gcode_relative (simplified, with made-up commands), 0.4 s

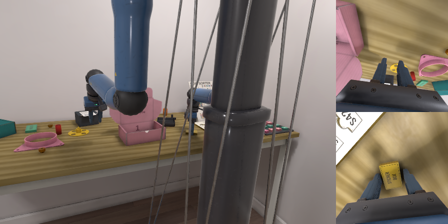R 405 -275 795, 0 1 -100, -78 62 1, 57. L 494 245 910, 40 -2 -92, 6 100 0, 29. Base. Camera -452 419 1194, 82 -51 -25, -52 -86 3

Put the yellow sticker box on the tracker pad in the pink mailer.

T1 G91 G1 X0.0 Y0.0 Z0.0 A0.0 B0.0 C0.0 S51.4
